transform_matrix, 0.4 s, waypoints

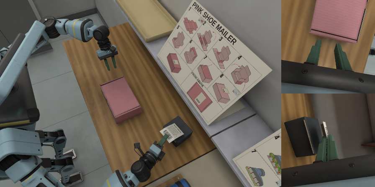R 674 -401 957, 88 45 -12, 13 2 99, 0. L 600 115 986, 0 -42 -91, -100 -1 1, 30. Base. Camera 404 -673 1905, 24 49 -84, 90 -45 0
right matrix: -0.450 0.131 0.883 0.674 0.892 0.017 0.452 -0.401 0.044 0.991 -0.124 0.957; gripper: 0.000
left matrix: 0.012 -1.000 0.000 0.600 -0.908 -0.011 -0.419 0.115 0.419 0.005 -0.908 0.986; gripper: 0.030
base: 0.000 0.000 0.000

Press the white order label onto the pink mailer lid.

right matrix: -0.476 0.130 0.870 0.657 0.879 0.029 0.476 -0.349 0.037 0.991 -0.128 0.968
